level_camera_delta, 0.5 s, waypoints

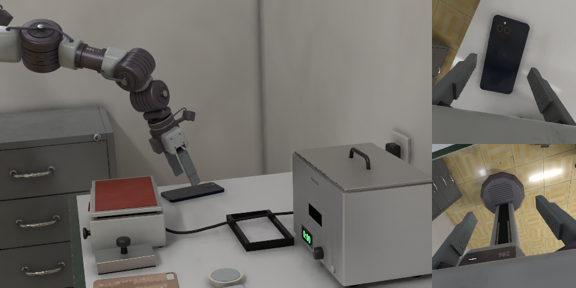R -483 223 1354, 0 100 0, 22 0 -98, 104. L -97 523 1673, 32 93 17, 46 0 -89, 88. Camera 573, -1 26 97, 100 4 0

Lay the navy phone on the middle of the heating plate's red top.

R500500500 L501535500499500500460
